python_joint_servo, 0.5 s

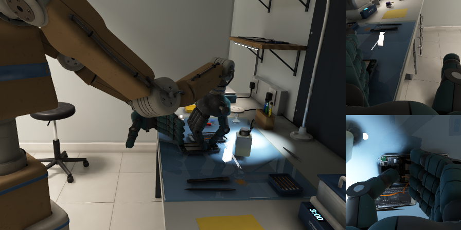R joints 39 22 65 26 -107 -138, 585 -326 35, -8 7 -99, -78 62 11, 21, tips 0 -24 179, 43 23 183, 14 23 183, -14 23 183, -43 23 183. L joints 57 -10 7 75 -89 -40, 445 -196 47, -47 -84 -26, -84 52 -14, 156, tips 0 97 180, 43 -93 183, 14 -93 183, -14 -93 183, -43 -93 183. Torso joints 547. Camera -253 -841 459, 73 60 -33, 64 -77 4
right.servo_j([0.676, 0.382, 1.133, 0.448, -1.876, -2.414])
right.gripper.move(0.021)
right.move_thumb(0.000, -0.024, 0.179)
right.move_index(0.043, 0.023, 0.183)
right.move_middle(0.014, 0.023, 0.183)
right.move_ring(-0.014, 0.023, 0.183)
right.move_little(-0.043, 0.023, 0.183)
left.servo_j([0.996, -0.176, 0.120, 1.305, -1.546, -0.691])
left.gripper.move(0.156)
left.move_thumb(0.000, 0.097, 0.180)
left.move_index(0.043, -0.093, 0.183)
left.move_middle(0.014, -0.093, 0.183)
left.move_ring(-0.014, -0.093, 0.183)
left.move_little(-0.043, -0.093, 0.183)
torso.move(0.547)

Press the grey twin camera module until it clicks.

right.servo_j([0.677, 0.380, 1.095, 0.462, -1.866, -2.424])
right.gripper.move(0.033)
right.move_thumb(0.000, -0.036, 0.184)
right.move_middle(0.014, 0.024, 0.183)
right.move_little(-0.043, 0.024, 0.184)
left.servo_j([0.970, -0.178, 0.171, 1.290, -1.556, -0.653])
left.move_little(-0.043, -0.091, 0.184)
torso.move(0.546)
